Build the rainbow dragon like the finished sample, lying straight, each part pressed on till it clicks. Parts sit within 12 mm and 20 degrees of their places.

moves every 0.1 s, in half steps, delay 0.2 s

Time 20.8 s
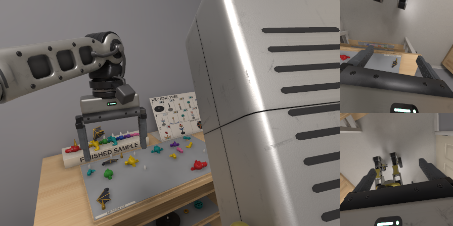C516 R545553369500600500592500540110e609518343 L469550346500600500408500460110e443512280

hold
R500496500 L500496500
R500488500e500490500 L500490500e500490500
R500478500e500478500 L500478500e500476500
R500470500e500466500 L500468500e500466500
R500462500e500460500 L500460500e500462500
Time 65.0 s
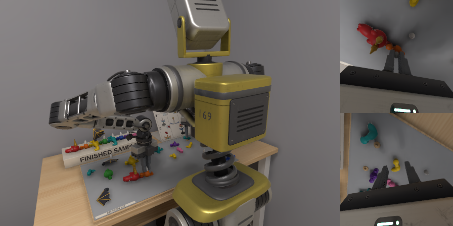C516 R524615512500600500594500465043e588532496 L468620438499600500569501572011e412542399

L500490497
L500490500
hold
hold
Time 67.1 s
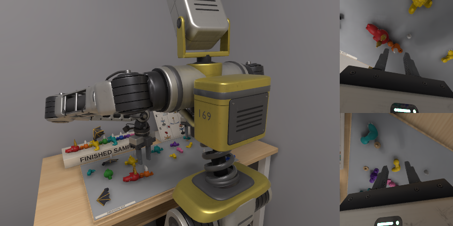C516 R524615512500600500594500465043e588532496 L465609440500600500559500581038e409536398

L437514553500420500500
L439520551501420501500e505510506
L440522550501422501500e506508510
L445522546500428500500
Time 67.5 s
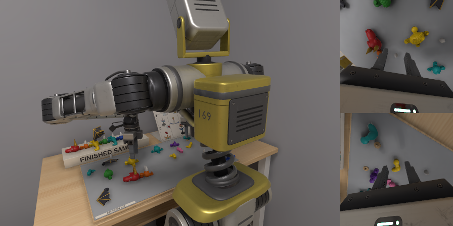C516 R524615512500600500594500465043e588532496 L451609452500600499502501600042e409537396

L461522532500450500500
L481520517501472501500
L491512508501488501500
hold
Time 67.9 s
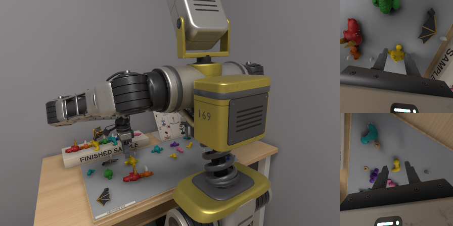C516 R524615512500600500594500465043e588533496 L440614461501600499453501588042e410540398

hold
hold
hold
L501512499
L503524497
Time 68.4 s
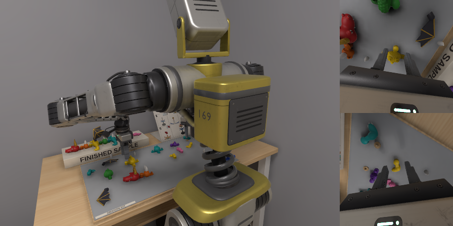C516 R524615512500600500594500465043e588532496 L439615462500600500448500585042e411541399

L501534499500502500500
L501536501
L500530500
L500520500
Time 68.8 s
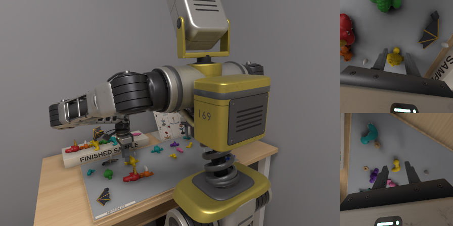C516 R524615512500600500594500465043e588533496 L439620462500600500448500586042e412543399

L500512500
L500508500500500500460
L500504500500500500460
L500500500500500500463
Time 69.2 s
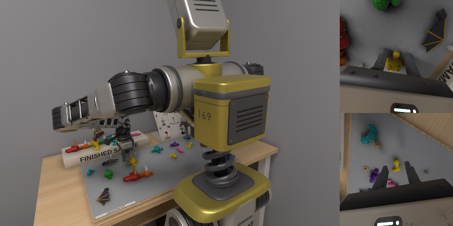C516 R524615512500600500594500465043e588533496 L439625462500600500449500586042e413545399

hold
L500498500
L501484499
L507466496
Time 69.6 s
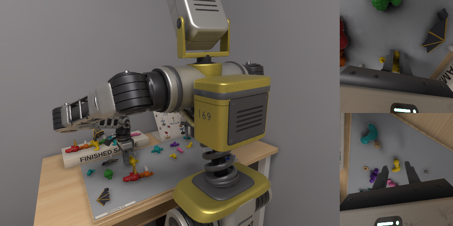C516 R524615512500600500594500465043e588533496 L439625462500600500449500586016e413545400

L524446484500502500500
L544432472500506500500
L565434459500508500500e489472494
L578446450500510500500e493478498
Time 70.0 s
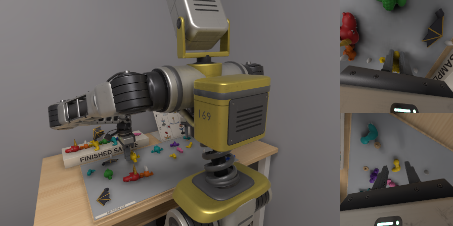C516 R524615512500600500594500465043e588533496 L443616460500600500450500586016e411542398

L587466442497512500500e501492507
L590486439497512500500e509506516
L583506446499510499500e514516519
L569522455499508499500e519540513
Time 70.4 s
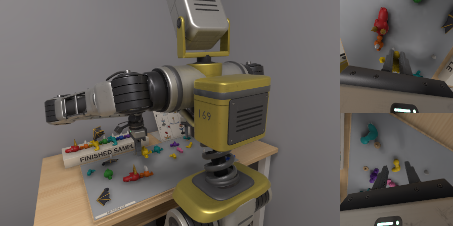C516 R524615512500600500594500465043e588532496 L461606448499600500457500590016e410538398

L543536473500506500500e518548503
L515546490
L501548499
L500544500
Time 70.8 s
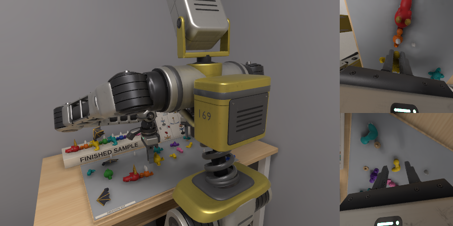C516 R524615512500600500594500465043e588532496 L473611440499600500462500592016e413545400

L500532500
L500522500
hold
L500502500
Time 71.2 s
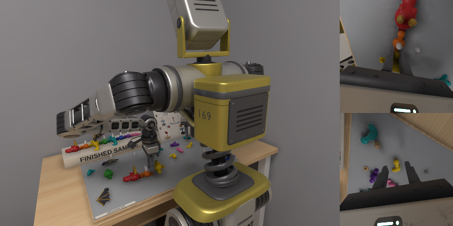C516 R524615512500600500594500465043e588532496 L473620440499600500462500592016e415550399

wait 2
L500504500500498500500
L499510501500496500500
L500514500
L500514500
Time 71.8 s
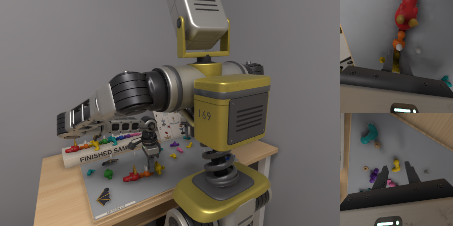C516 R524615512500600500594500465043e588532496 L473621440499600500461500592016e415551399

L500512500
L500510500
L500508500
L500510500
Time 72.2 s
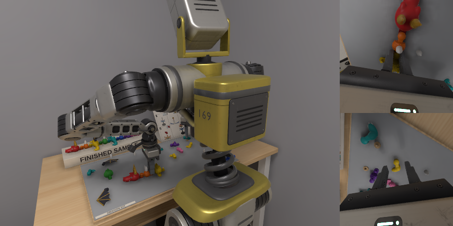C516 R524615512500600500594500465043e588532496 L473624440500600500460500592016e416552399

L500514500
L500522500
L499526499
L499532499
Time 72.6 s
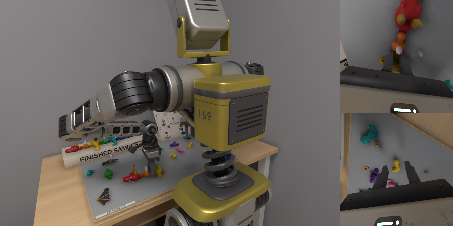C516 R524615512500600500594500465043e588532496 L473625440499600500460500592016e416553399

hold
L499528499e507520493
L500518497e505520490
L500506497e502514490
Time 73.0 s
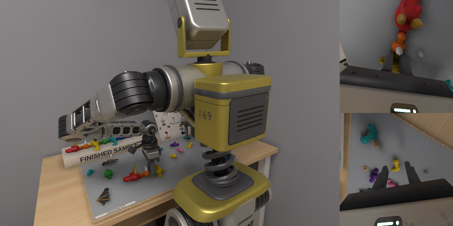C516 R524615512500600500594500465043e588532496 L473625440499600500460499592016e416553399

L499496499499498499500
L500490500
L500490500
L500494500
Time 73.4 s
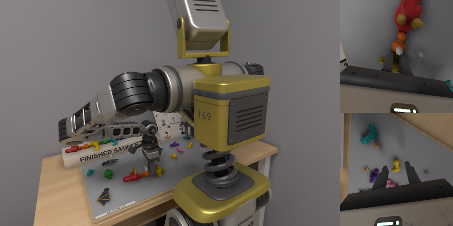C516 R524616512500600500594500465043e588533496 L473625440499600500460500592016e417555398

hold
hold
R499512499 L500506500
R500524497 L500510500
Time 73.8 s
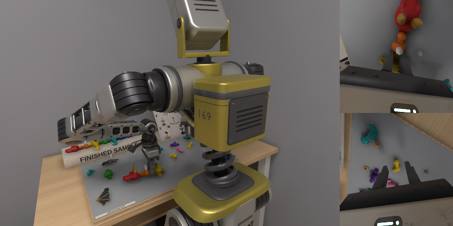C516 R524615512500600500594500465043e588532496 L473624440500600500460500591016e416555397

R500534497 L500508500
R499538499 L500504500
R499530499
R500520500e493502501
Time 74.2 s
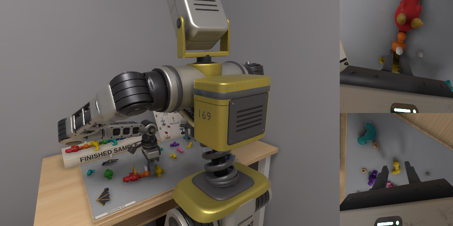C516 R524620512500600500594500465043e587535496 L473625440500600500460500591016e417555397

R500512500
R499506501500500500460 L500500500500500500527
R500504500500500500460
R500502500500500500463
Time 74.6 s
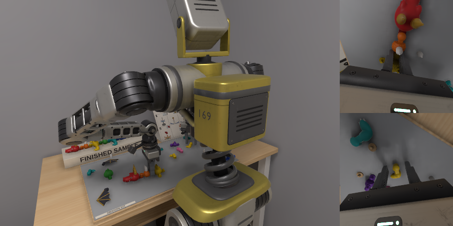C516 R524625512500600500594500465043e585536496 L473625440500600500460500592016e417555397

hold
R500498500
R499484499 L500492500
R494470490500496500500 L500478500
